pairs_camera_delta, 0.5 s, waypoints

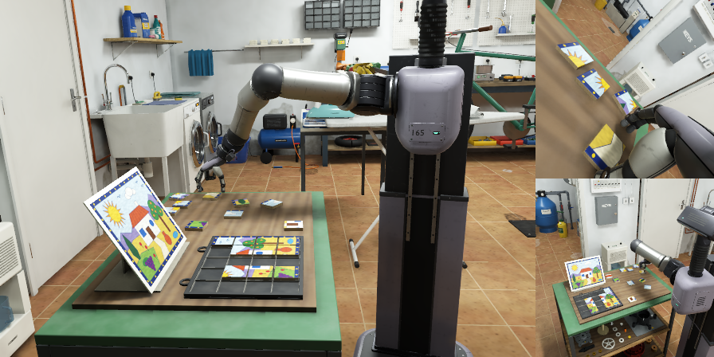R -183 33 1466, 4 96 27, -97 -2 23, 63, tips 13 1 105, 20 77 105, 5 77 105, -8 34 55. Base. Camera 1266, -4 -96 -27

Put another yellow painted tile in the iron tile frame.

position x=-1 y=+19 z=+5 rotation rx=-0.1 ry=-0.2 rz=+0.6 grip=+1 index index_x=+0 index_y=+0 index_z=+0 middle middle_x=+0 middle_y=+0 middle_z=+0 ring ring_x=+0 ring_y=+0 ring_z=+0 | base forward=+0 left=+0 turn_left=+0.0
